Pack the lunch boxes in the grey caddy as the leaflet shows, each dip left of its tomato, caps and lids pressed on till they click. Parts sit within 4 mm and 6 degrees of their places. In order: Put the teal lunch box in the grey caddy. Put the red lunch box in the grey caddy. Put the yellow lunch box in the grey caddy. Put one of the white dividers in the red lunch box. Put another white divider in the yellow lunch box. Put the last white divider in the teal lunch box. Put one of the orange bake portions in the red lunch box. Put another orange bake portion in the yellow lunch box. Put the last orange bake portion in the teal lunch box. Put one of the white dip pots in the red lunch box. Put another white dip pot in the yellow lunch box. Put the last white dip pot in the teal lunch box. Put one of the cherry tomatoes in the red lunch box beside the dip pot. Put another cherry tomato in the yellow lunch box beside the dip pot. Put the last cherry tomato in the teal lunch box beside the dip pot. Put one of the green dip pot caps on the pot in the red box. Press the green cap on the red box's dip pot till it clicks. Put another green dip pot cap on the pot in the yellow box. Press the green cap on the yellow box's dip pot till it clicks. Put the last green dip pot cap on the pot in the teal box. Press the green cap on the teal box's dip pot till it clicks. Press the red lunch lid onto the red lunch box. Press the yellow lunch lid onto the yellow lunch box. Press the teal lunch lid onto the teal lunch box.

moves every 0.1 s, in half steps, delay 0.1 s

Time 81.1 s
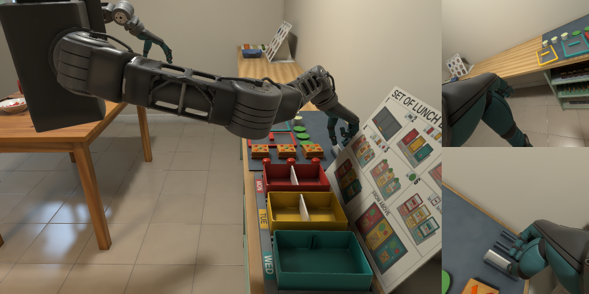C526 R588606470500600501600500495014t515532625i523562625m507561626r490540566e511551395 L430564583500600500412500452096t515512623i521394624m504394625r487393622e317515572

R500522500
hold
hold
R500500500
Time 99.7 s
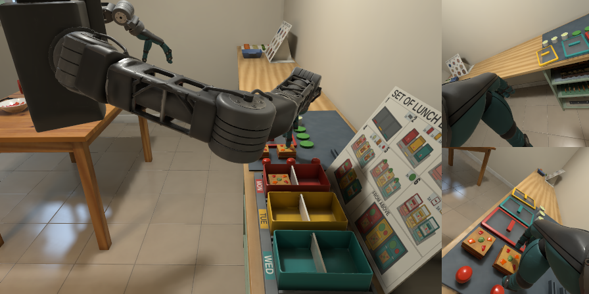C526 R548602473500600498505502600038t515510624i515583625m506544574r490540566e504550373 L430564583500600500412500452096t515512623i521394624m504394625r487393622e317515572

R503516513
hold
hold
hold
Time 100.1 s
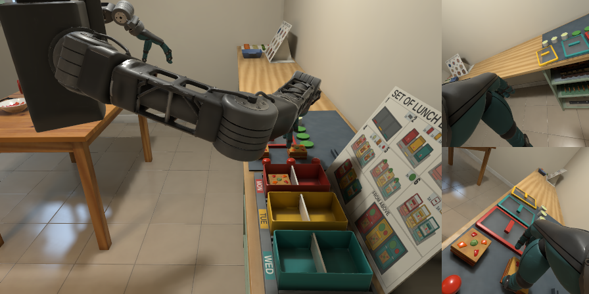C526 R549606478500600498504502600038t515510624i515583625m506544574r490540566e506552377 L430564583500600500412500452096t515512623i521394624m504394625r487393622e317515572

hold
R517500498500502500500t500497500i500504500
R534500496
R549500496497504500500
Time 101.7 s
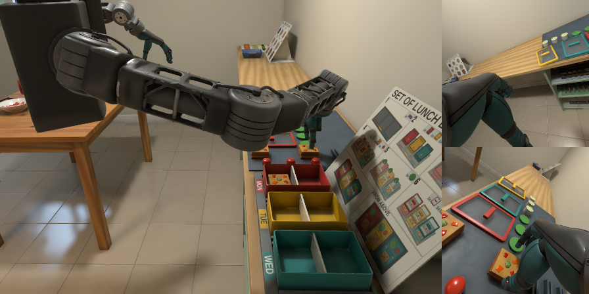C526 R566606476500600498508502600043t515507624i515587625m506544574r490540566e509552386 L430564583500600500412500452096t515512623i521394624m504394625r487393622e317515572

hold
R501510498
R501520498500500503500
R500526500
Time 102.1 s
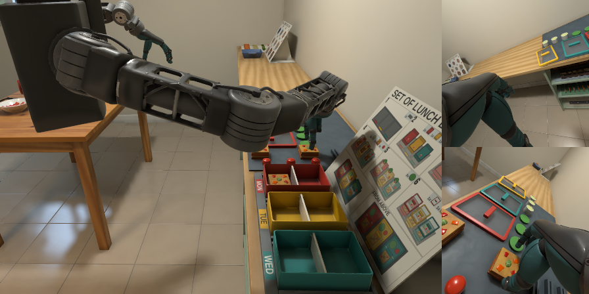C526 R566607476500600498508502600043t515507624i515587625m506544574r490540566e508552386 L430564583500600500412500452096t515512623i521394624m504394625r487393622e317515572

R500526500500500500500
R500524500
R500520500
R500510500
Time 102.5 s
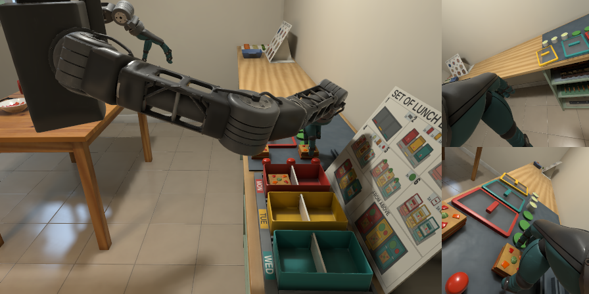C526 R566613475499600498508503600043t515507624i515587625m506544574r490540566e508554387 L430564583500600500412500452096t515512623i521394624m504394625r487393622e317515572

hold
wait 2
Rt500505500i500494500
hold
Rt500505500i500494500
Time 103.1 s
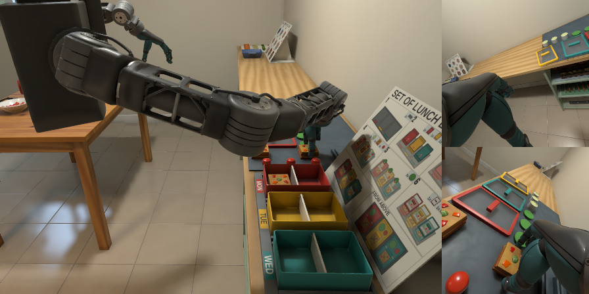C526 R566613475499600498508502600042t515508624i515586625m506544574r490540566e508555387 L430564583500600500412500452096t515512623i521394624m504394625r487393622e317515572

Rt500504500i500495500
Ri500499500
Rt500501500i500497500
Rt501504500i501494500m500500497r500501498
Rr500500497
R500492500t500506500i500494500m500500497r500500497
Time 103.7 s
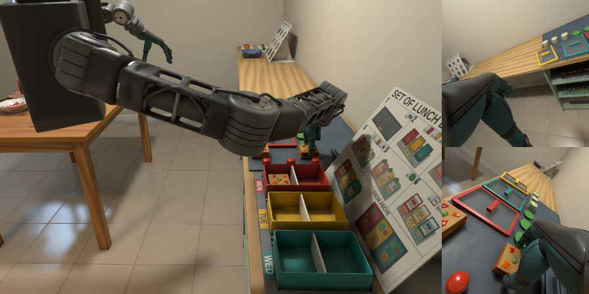C526 R566613475499600498508502600035t515512625i515580625m506544573r490540565e508555387 L430564583500600500412500452096t515512623i521394624m504394625r487393622e317515572

R500476500t500507499m500500497r500500497
R500456500i500494499m500500497r500500497
R501438498m500500497
R493436477m500500497r500501498
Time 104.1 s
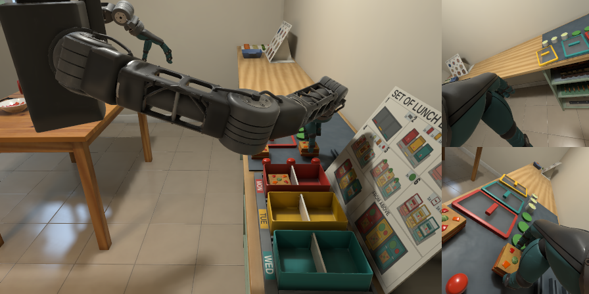C526 R566608476499600498508502600033t515513624i515579626m506544569r490540561e508553386 L430564583500600500412500452096t515512623i521394624m504394625r487393622e317515572

R480448445e488472436
R467468417e477476414
R460486406e464478404
R459498405
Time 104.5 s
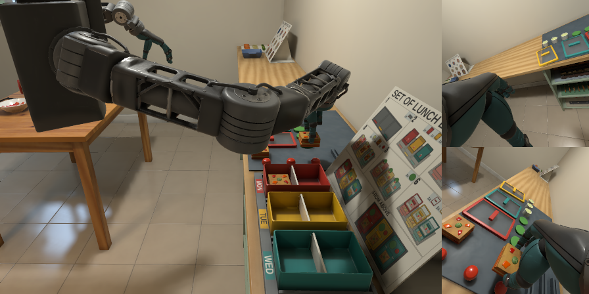C526 R562597465500600498508502600033t515513624i515579625m506544566r490541559e506548374 L430564583500600500412500452096t515512623i521394624m504394625r487393622e317515572

R462500404502498501500
R463500403
R461500402
R460500403499498502500
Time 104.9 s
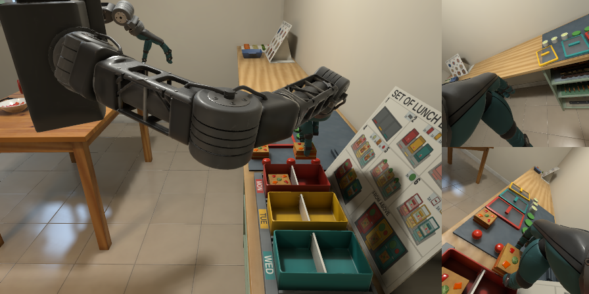C526 R554597444500600498507502600033t515513624i515579625m506544566r490541559e495543355 L430564583500600500412500452096t515512623i521394624m504394625r487393622e317515572

R462500404
R462500404
R463500403
R462502404
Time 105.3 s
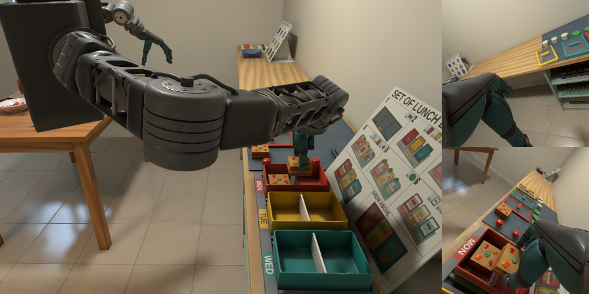C526 R545597424500600498507502600033t515513624i515579625m506544566r490541559e482534340 L430564583500600500412500452096t515512623i521394624m504394625r487393622e317515572

R460502406
R464504414
R471506425e449470477
R479510444
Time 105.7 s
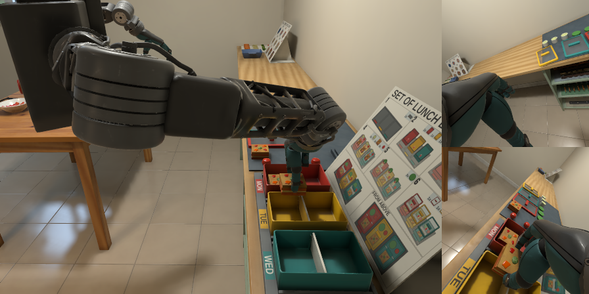C526 R536598404500600498507502600033t515513624i515579625m506544566r490541559e468523332 L430564583500600500412500452096t515512623i521394624m504394625r487393622e317515572

R485512462502498501500
R490512477
R496506489499500502500
hold
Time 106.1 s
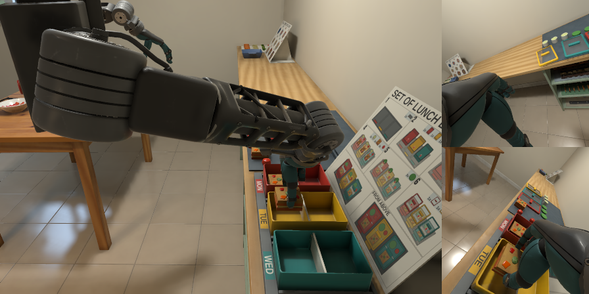C526 R533600394500600499506501600033t515513624i515579625m506544566r490541559e463520330 L430564583500600500412500452096t515512623i521394624m504394625r487393622e317515572

hold
R502502504500500497500
R501506508499500494500
R499518507
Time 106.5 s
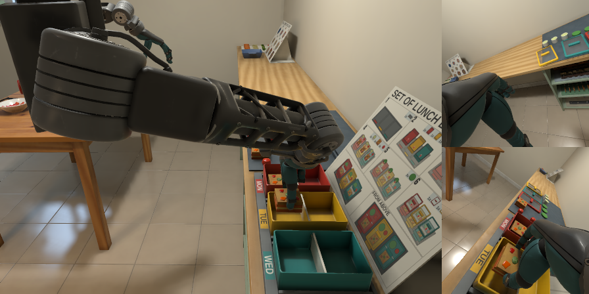C526 R533600394500600498506502600033t515513624i515579625m506544566r490541559e463520330 L430564583500600500412500452096t515512623i521394624m504394625r487393622e317515572

R500530503501500498500
R500542500
R500548500
R500542500
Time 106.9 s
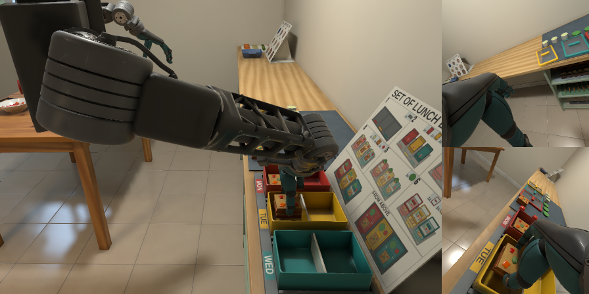C526 R533607395502600498506502600033t515513624i515579625m506544566r490541559e464521330 L430564583500600500412500452096t515512623i521394624m504394625r487393622e317515572

R500530500
R500514500
hold
Rt499505500
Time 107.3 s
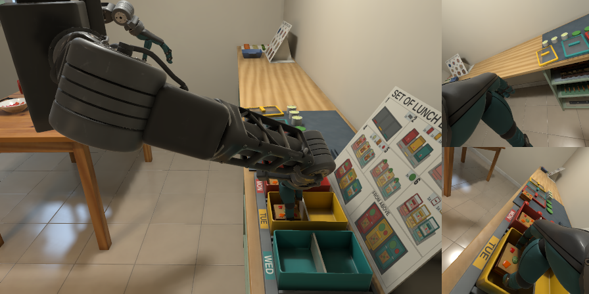C526 R533613395502600498506502600033t515513624i515578625m506544566r490541559e466523331 L430564583500600500412500452096t515512623i521394624m504394625r487393622e317515572

hold
Rt499504500i500496500
R500500500t500502500i500499500
Rt500499500i500501500
R502500501t500497500i500503500
R502496501t500497500i500503500
R500482500
R500466503i500502500
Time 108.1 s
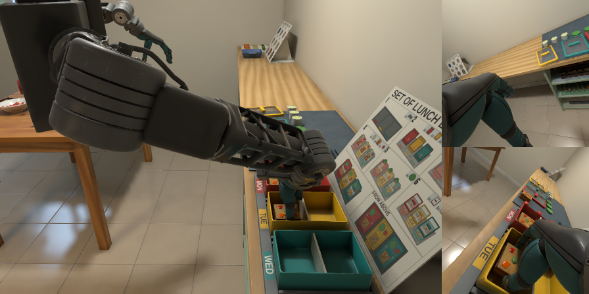C526 R533612395502600498506502600037t515510624i515581625m506544566r490541559e466523331 L430564583500600500412500452096t515512623i521394624m504394625r487393622e317515572

R500452513i500502500
R499446527m500500503r500499503
R496456559t500501500i500501500m500500505r500499504
R494474590500502500500m500500506r500499505
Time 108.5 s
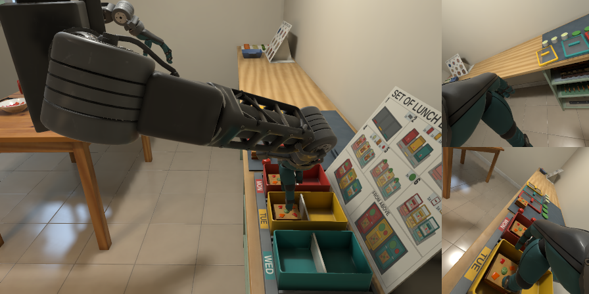C526 R533602400502600498506502600039t515509624i515583625m506543568r490541561e464521330 L430564583500600500412500452096t515512623i521394624m504394625r487393622e317515572

R493488607m500500505
R491496609r500500502
R491500609r500500501
R491500609500502500500r500500501
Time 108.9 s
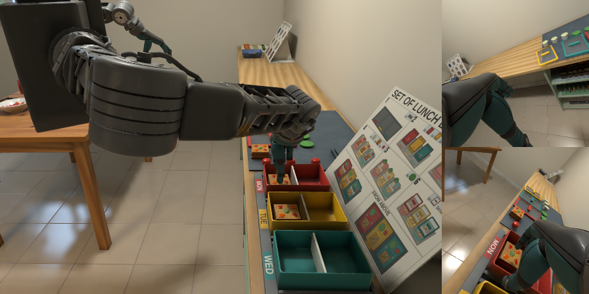C526 R531600422502600498507502600038t515510624i515583625m506543574r490540565e473527334 L430564583500600500412500452096t515512623i521394624m504394625r487393622e317515572

R493498610
R493498610502502501500
R493500607
R493502607500502500500e558544568
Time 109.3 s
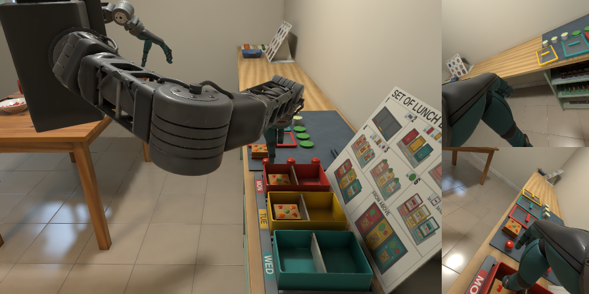C526 R530600443501600498508502600038t515510624i515583625m506543574r490540566e486538344 L430564583500600500412500452096t515512623i521394624m504394625r487393622e317515572

R493504607500502500500
R494506603
R494514590
R494520575
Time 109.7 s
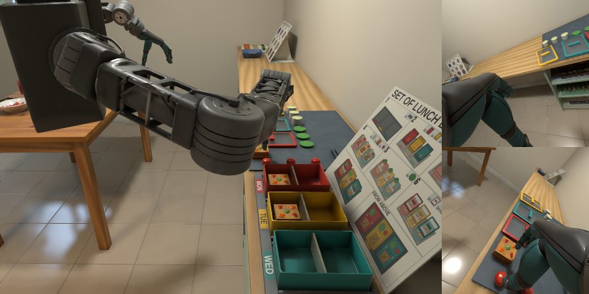C526 R528601469500600498509502600038t515510624i515583625m506543574r490540566e497548359 L430564583500600500412500452096t515512623i521394624m504394625r487393622e317515572

R495524550500502500500
R497524529
R497516513
hold
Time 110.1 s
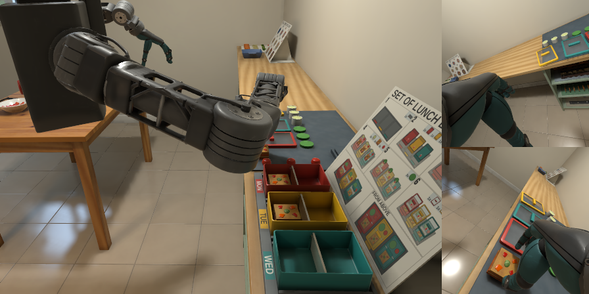C526 R528605478500600497510503599038t515510624i515583625m506543574r490540566e502553369 L430564583500600500412500452096t515512623i521394624m504394625r487393622e317515572

hold
hold
R500508497t500497500i500504500
R500518497500502500500
R500526497
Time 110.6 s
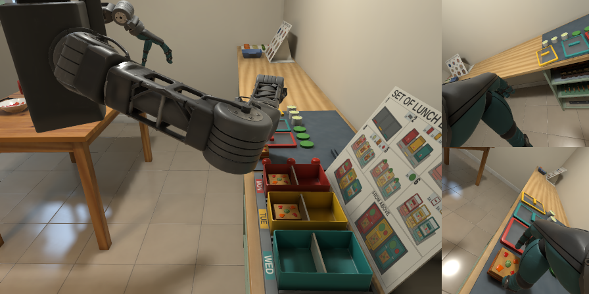C526 R528607478500600498510502599039t515510624i515584625m506543574r490540566e502554370 L430564583500600500412500452096t515512623i521394624m504394625r487393622e317515572

R498528499
R500524500
R500516500
R500508500
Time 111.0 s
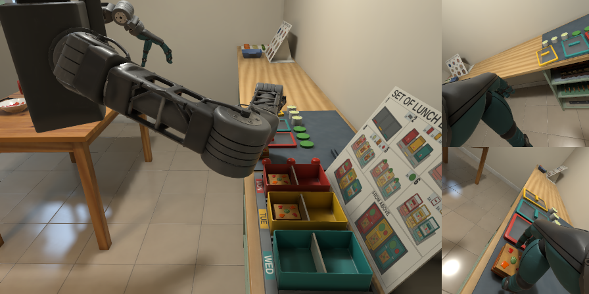C526 R528612478500600498511502599043t515508624i515587625m506543574r490540566e501556370 L430564583500600500412500452096t515512623i521394624m504394625r487393622e317515572

R500504500
hold
hold
Rt500506500i500494500
hold
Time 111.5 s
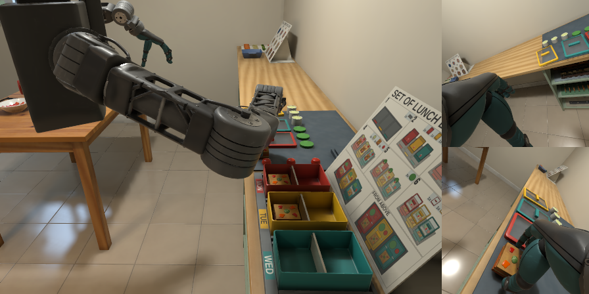C526 R528613478500600497511503599043t515508624i515587625m506543574r490540566e501556370 L430564583500600500412500452096t515512623i521394624m504394625r487393622e317515572

Ri500494500
Rt500504500i500495500
Rt501500500i500498500
Rt501505500i501495500m500500498r500500499
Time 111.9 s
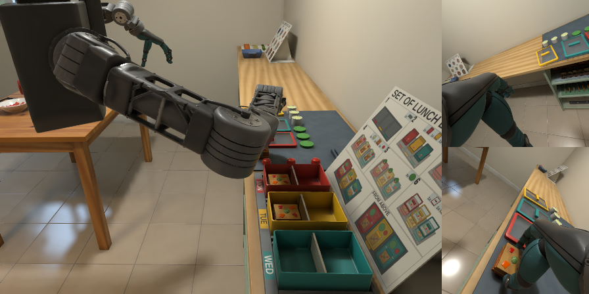C526 R528613478500600497511503599035t515513624i515581625m506543574r490540566e501556370 L430564583500600500412500452096t515512623i521394624m504394625r487393622e317515572

R500496500m500500497r500500497
R500484500t500506500i501494500m500500497
R500466497t500506500m500500497r500500497
R503450484i500494500m500500497r500500497
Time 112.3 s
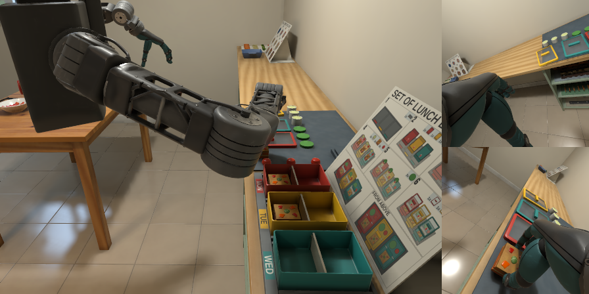C526 R527611478500600497511503599033t515513624i515580625m506544571r490540563e501556370 L430564583500600500412500452096t515512623i521394624m504394625r487393622e317515572

R504440467m500500497
R505446437
R504460413m500501498r500501498e467452427
R504476397
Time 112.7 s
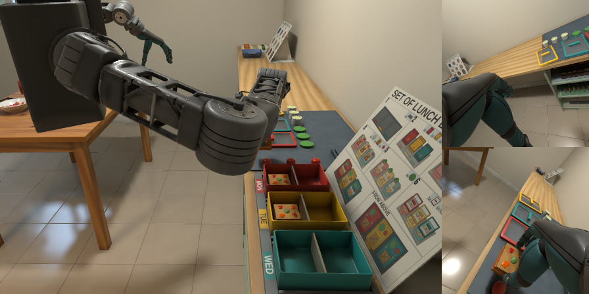C526 R528601471500600498511502599033t515514625i515580626m506544568r490540560e499550363 L430564583500600500412500452096t515512623i521394624m504394625r487393622e317515572

R503486394500498503500
R503494394
R503498394500498500500
R504498393500498500500
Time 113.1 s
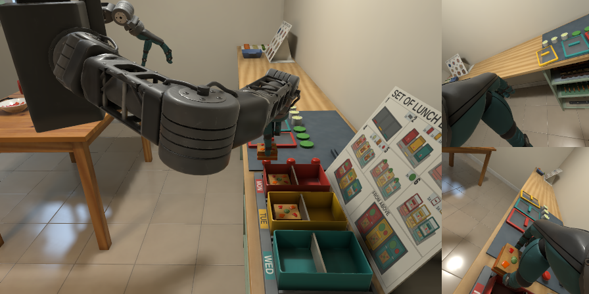C526 R529597446500600498510502599033t515514625i515579626m506545566r490541559e488540346 L430564583500600500412500452096t515512623i521394624m504394625r487393622e317515572

R504500393
R504502393
R504502393500498500500
R504500393
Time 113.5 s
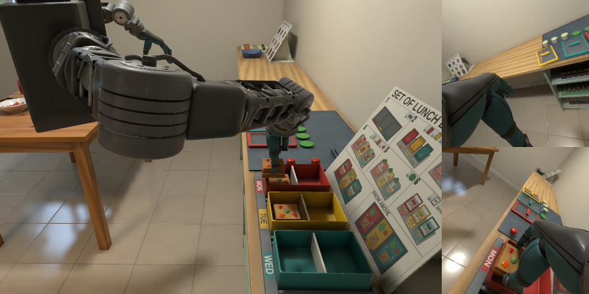C526 R529597422500600498509502600033t515514625i515579626m506545566r490541559e474528335 L430564583500600500412500452096t515512623i521394624m504394625r487393622e317515572

R504500393
R503500394499498502500
R504500393e456480485
R504500393500498500500
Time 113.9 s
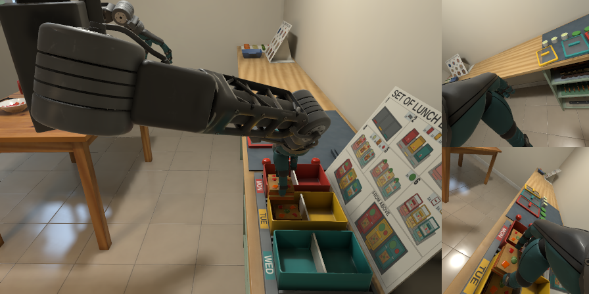C526 R530597399500600498508502600033t515514625i515579626m506545566r490541559e463519330 L430564583500600500412500452096t515512623i521394624m504394625r487393622e317515572

R503500394
R503502394
R505504399499498502500
R503506410
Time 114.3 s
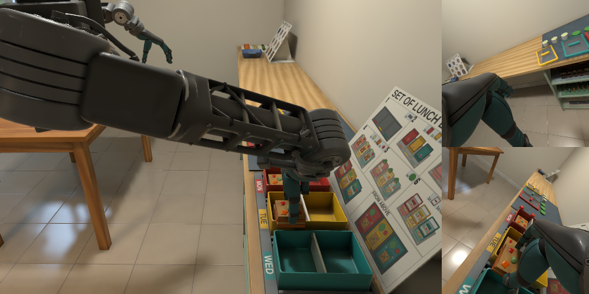C526 R530597376501600499507501600033t515514625i515579626m506545566r490541559e454516327 L430564583500600500412500452096t515512623i521394624m504394625r487393622e317515572

R504508426
R503512446
R501514464
R501510483
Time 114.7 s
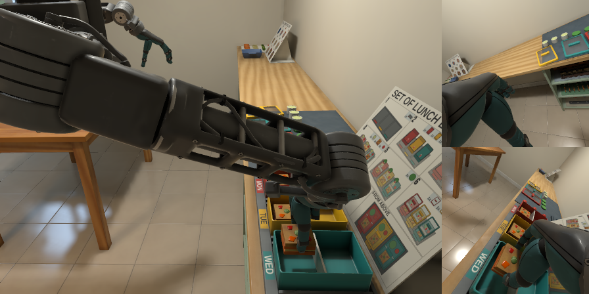C526 R531599361500600498507502600033t515514625i515579626m506545566r490541559e452516327 L430564583500600500412500452096t515512623i521394624m504394625r487393622e317515572

hold
hold
hold
R500510503500500497500
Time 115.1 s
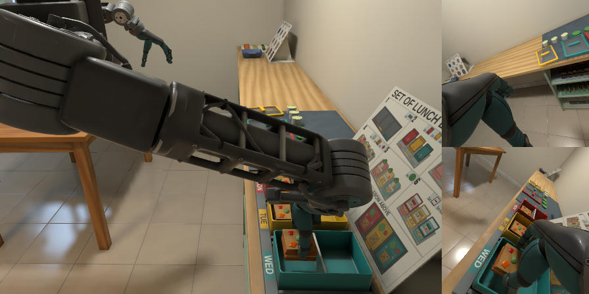C526 R531600360500600498507502600033t515514625i515579626m506545566r490541559e453516327 L430564583500600500412500452096t515512623i521394624m504394625r487393622e317515572

R499522504499500494500
R499530504501500496500
R500534503
R502534501
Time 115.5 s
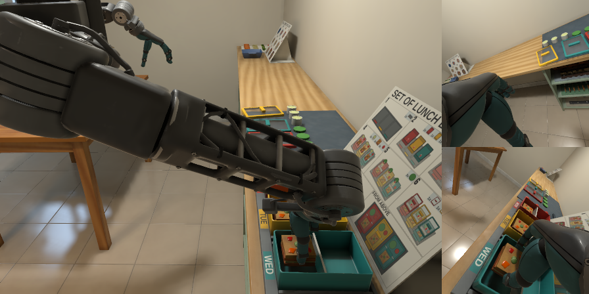C526 R531605361503600498507501600033t515514625i515579626m506545566r490541559e453517327 L430564583500600500412500452096t515512623i521394624m504394625r487393622e317515572

R501534498
R498528499
R498520499
hold
